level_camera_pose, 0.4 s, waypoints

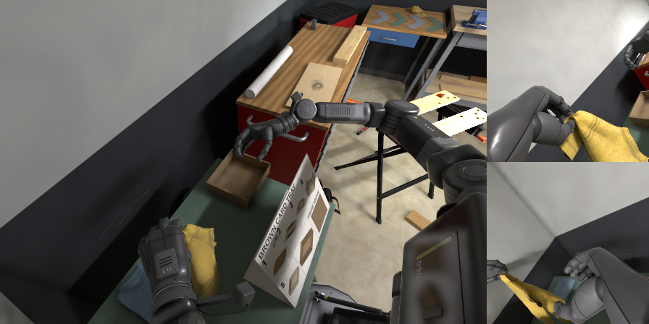R 5 508 463, -38 31 -87, -92 0 40, 51, tips 15 14 124, 21 80 125, 4 80 125, -13 80 121, -27 83 109. L -151 474 198, -22 80 55, 31 59 -74, 0, tips 16 -46 121, 21 -61 125, 4 -59 125, -12 -55 122, -27 -56 109. Base. Camera 1689, -2 76 65, 100 2 0
R501627366462531413408500540051t500500500i500500500m500500500r500500500l500500500 L462619300478580555531559426000t500500500i500500500m500500500r500500500l500500500 B500500500

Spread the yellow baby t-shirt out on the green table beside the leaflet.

Ri500499500m500499500r500499500l500499500 L462604302472573562531569434000t502483491i499514494m500506498r500499500l500499500 B501500500
